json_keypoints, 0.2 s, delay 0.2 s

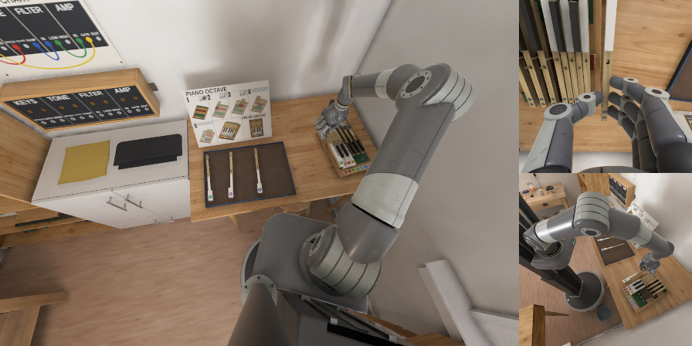R 701 -2 113, -1 7 -100, -50 86 7, 7, tips 0 -16 175, 30 15 178, 0 14 178, -30 14 178. Base. Camera 0 172 919, 42 11 -90, 25 -97 0
{"arm": {"points": [702.3, -10.3, 232.7, 708.1, -13.3, 112.1, 694.6, 10.1, 113.9], "thumb": [0.0, -16.1, 175.2], "index": [30.3, 14.5, 177.8], "middle": [0.0, 14.2, 177.8], "ring": [-30.3, 14.1, 177.7]}, "base": [0.0, 0.0, 0.000]}

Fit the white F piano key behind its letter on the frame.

{"arm": {"points": [755.7, -93.8, 229.2, 761.0, -92.8, 109.0, 750.7, -75.7, 110.3], "thumb": [0.0, -4.9, 169.9], "index": [30.3, 8.9, 175.3], "middle": [0.0, 7.2, 175.1], "ring": [-30.3, 8.6, 175.3]}, "base": [-0.1, 0.0, -0.001]}
